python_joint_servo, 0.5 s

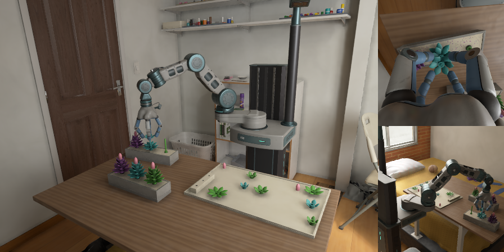R joints 71 -34 33 84 0 63 -79, 468 -421 138, -1 1 -100, 74 67 0, 53, tips 0 -35 157, 36 0 157, 0 37 157, -34 0 157. Torso joints 586. Base. Camera 1450 539 601, -78 -55 -30, -57 82 -4
arm.servo_j([1.231, -0.585, 0.570, 1.475, -0.003, 1.106, -1.373])
arm.gripper.move(0.053)
arm.move_thumb(0.000, -0.035, 0.157)
arm.move_index(0.036, 0.000, 0.157)
arm.move_middle(0.000, 0.037, 0.157)
arm.move_ring(-0.034, 0.000, 0.157)
torso.move(0.586)
base.move(0.000, 0.000, 0.000)

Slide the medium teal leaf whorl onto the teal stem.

arm.servo_j([1.234, -0.590, 0.612, 1.510, -0.002, 1.027, -1.372])
arm.gripper.move(0.050)
arm.move_thumb(0.000, -0.034, 0.157)
arm.move_index(0.034, 0.000, 0.157)
arm.move_middle(0.001, 0.035, 0.157)
arm.move_ring(-0.033, 0.000, 0.157)
